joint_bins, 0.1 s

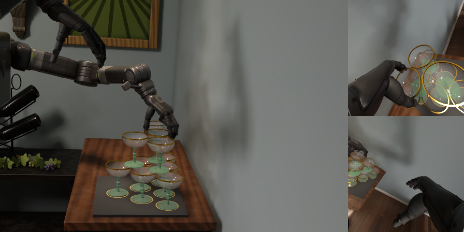R joints 119 68 -71 118 -88 101 -130, 373 -292 501, 0 0 -100, 100 0 0, 96, tips 15 -12 123, 21 106 124, 4 106 125, -13 107 122, -28 104 102. L joints 73 27 -69 81 59 -64 21, 597 71 214, 0 0 -100, -86 50 0, 87, tips 15 4 124, 24 -98 125, 6 -98 125, -10 -43 56, -22 -42 51. Torso joints 331. Camera 559 -1388 641, 6 97 -24, 100 -4 6

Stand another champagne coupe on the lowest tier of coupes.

128 128 128 128 128 128 128 255 128 128 128 128 128 128 128 128 128 128 128 128 128 128 128 130 130 129 130 129 124 130 255 128 131 127 128 128 128 128 126 128 128 128 129 128 127 130 128
